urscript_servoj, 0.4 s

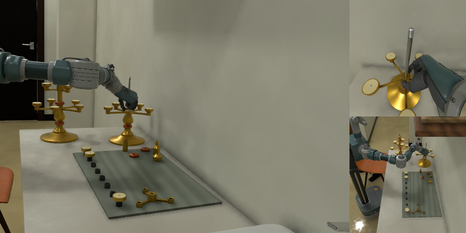R joints 88 55 -95 91 47 -58 110, 697 -268 160, 39 34 -86, 66 -75 0, 14, tips 14 28 124, 16 67 126, 7 45 63, -10 43 56, -22 42 51. Torso joints 631. Base. Camera -601 -1403 495, 81 55 -20, 57 -82 7
servoj([1.5446, 0.9621, -1.6526, 1.5881, 0.8259, -1.0047, 1.9151])
rq_move(219)
set_thumb([0.014, 0.028, 0.124])
set_index([0.016, 0.067, 0.126])
set_middle([0.007, 0.045, 0.063])
set_ring([-0.010, 0.043, 0.056])
set_little([-0.022, 0.042, 0.051])
set_torso([0.631])
set_base([0.000, 0.000, 0.0000])

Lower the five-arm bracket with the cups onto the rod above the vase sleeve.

servoj([1.5768, 0.9973, -1.6307, 1.6248, 0.8615, -1.0400, 1.8789])
rq_move(190)
set_thumb([0.014, 0.017, 0.124])
set_index([0.016, 0.078, 0.126])
set_middle([0.007, 0.044, 0.067])
set_ring([-0.010, 0.042, 0.060])
set_little([-0.022, 0.041, 0.054])
set_base([0.000, 0.000, 0.0002])
